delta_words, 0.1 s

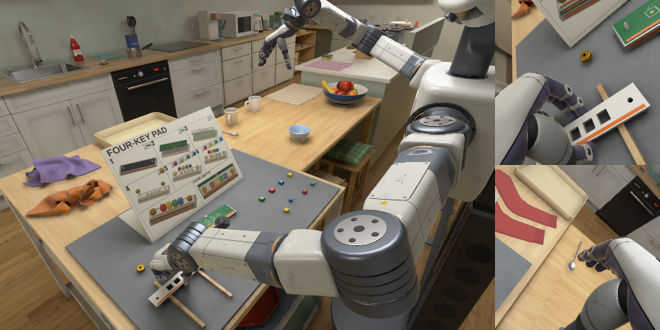R 93 232 1065, 0 100 0, -83 0 56, 96, tips 15 -12 123, 21 106 124, 4 106 125, -13 107 122, -28 104 102. L -187 606 448, 0 100 0, 78 0 -63, 30, tips 15 -22 124, 24 -67 125, 7 -68 126, -10 -41 60, -22 -40 54. Base. Camera 633, -1 53 85, 100 3 0

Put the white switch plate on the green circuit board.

R right 0 L up 15 away 1 close 15t500493498i500504499m500504499r500500500l500500499 B500500500
